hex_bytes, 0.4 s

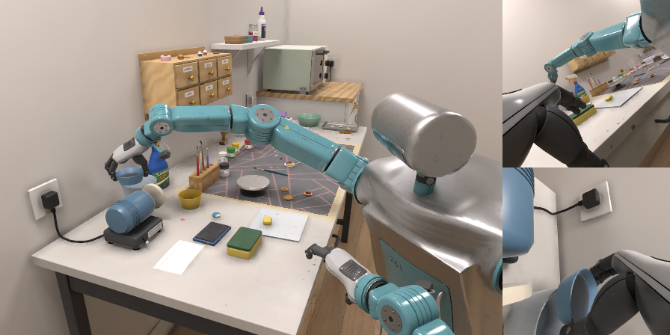R -364 423 1001, -12 89 44, -96 0 -26, 71, tips 15 4 124, 21 90 125, 4 89 125. L 172 495 625, -11 77 63, 57 57 -59, 96, tips 15 12 123, 21 -105 124, 4 -106 125. Camera 1293, 0 37 93, 100 0 0

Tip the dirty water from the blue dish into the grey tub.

7D681B7F17B898B98869B800800800800800800800800800800800800800800800000800800800800800800800800800
